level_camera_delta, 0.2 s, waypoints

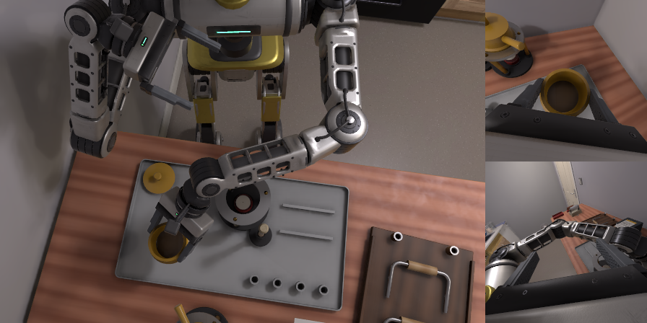R -80 589 339, 89 29 -35, -40 11 -91, 110. L -170 828 61, -47 71 -53, -74 1 67, 84. Base. Camera 979, -1 96 28, 100 1 0

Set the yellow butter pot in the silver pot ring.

R500500500 L551482507500481500490 B500500500
